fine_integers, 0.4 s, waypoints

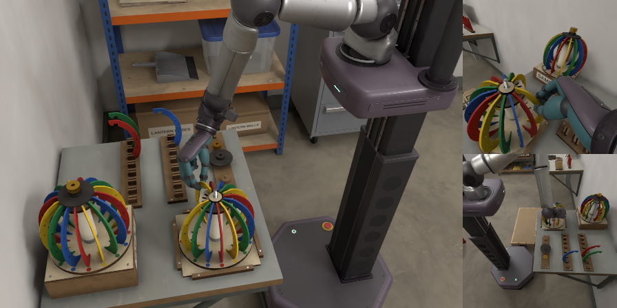R 511 121 153, -11 47 -87, 92 38 8, 0, tips 15 41 124, 23 56 125, 6 55 125, -10 38 59, -21 40 54. Base. Camera 593 923 991, -15 -72 -67, -98 19 1
51053,12149,15271,-14996,-22818,-4849,0,1478,4088,12433,2316,5554,12521,626,5484,12540,-987,3774,5905,-2131,3961,5392,0,0,0

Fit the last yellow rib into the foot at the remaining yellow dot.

51046,12152,14479,-15021,-22818,-4842,0,1666,5503,11912,2207,4968,12302,623,4821,12252,-1008,3779,5853,-2094,3937,5457,1,2,0
